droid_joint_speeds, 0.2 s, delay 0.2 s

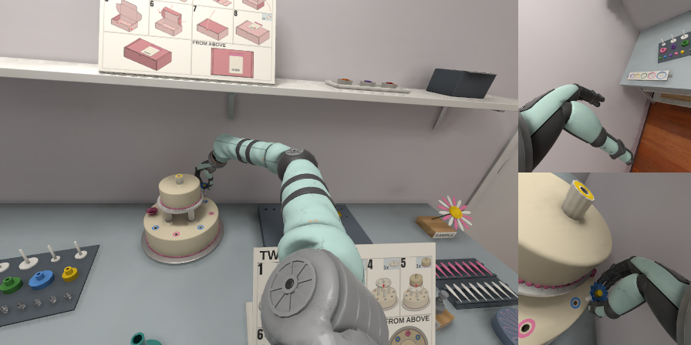R joints 52 88 -61 56 127 -50 -5, 513 -645 166, 0 0 -100, 99 -14 0, 30, tips 13 17 105, 20 59 105, 5 60 105. L joints 15 131 17 98 147 -85 47, 409 364 506, 0 0 -100, -100 0 0, 81, tips 13 10 103, 18 -89 104, 3 -90 105. Torso joints 280. Base. Head -66 27. Camera 78 -84 615, 32 -81 -48, -91 -41 8

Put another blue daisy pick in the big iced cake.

[0.00, -0.01, 0.00, -0.02, 0.00, -0.01, 0.00, 0.82, 0.000, 0.000, 0.000, 0.000, 0.000, 0.000, 0.000, 0.000, 0.000, -0.02, 0.01, 0.01, -0.01, 0.00, 0.01, -0.01, 0.00, 0.000, 0.000, 0.000, 0.000, 0.000, 0.000, 0.000, 0.000, 0.000, 0.000, 0.000, 0.000, 0.00, 0.00, 0.00]
